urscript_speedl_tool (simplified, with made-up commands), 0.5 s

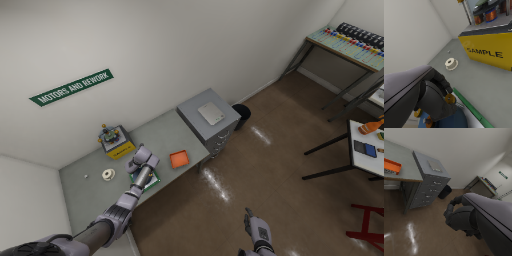R 260 772 -77, 0 100 0, 31 0 95, 0, tips 32 78 94, 26 110 121, 5 41 64, -11 37 59, -27 36 54. L -374 914 226, 1 100 0, 95 0 31, 24, tips 15 -27 124, 22 -65 125, 5 -66 125, -12 -43 56, -28 -40 51. Base. Camera 1018, 0 87 50, 100 0 0

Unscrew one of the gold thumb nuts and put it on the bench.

right: speedl(in_tool([0.000, 0.000, 0.000, 0.00, 0.00, 0.00]), a=5)
right: rq_move(255)
right: set_thumb([0.000, 0.000, 0.000])
right: set_index([0.000, 0.000, 0.000])
right: set_middle([0.000, 0.000, 0.000])
right: set_ring([0.000, 0.000, 0.000])
right: set_little([0.000, 0.000, 0.000])
left: speedl(in_tool([-0.002, 0.003, 0.000, 0.00, 0.00, 2.07]), a=5)
left: rq_move(174)
left: set_thumb([0.000, 0.000, 0.000])
left: set_index([0.000, -0.002, 0.000])
left: set_middle([0.000, 0.000, 0.000])
left: set_ring([0.000, 0.004, 0.017])
left: set_little([0.000, 0.003, 0.014])
set_base([0.000, 0.000, 0.000])
